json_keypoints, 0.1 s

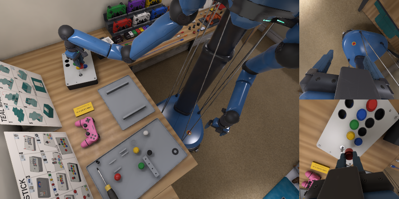R 272 -710 918, 0 0 -100, -100 -7 0, 24. L 180 216 722, 0 0 -100, 0 -100 0, 94. Base. Camera 709 -83 1734, -45 -15 -88, -45 89 8
{"right": {"points": [272.1, -710.2, 1038.0, 294.2, -708.7, 918.0, 250.8, -711.8, 917.9]}, "left": {"points": [179.6, 216.2, 841.6, 179.5, 159.2, 721.6, 179.5, 273.2, 721.6]}, "base": [0.0, 0.0, 0.000]}

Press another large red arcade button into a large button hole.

{"right": {"points": [232.4, -746.7, 1034.7, 249.9, -745.9, 914.6, 214.5, -748.4, 914.7]}, "left": {"points": [179.6, 216.1, 841.7, 179.6, 159.1, 721.7, 179.5, 273.1, 721.7]}, "base": [-0.1, -0.1, 0.000]}
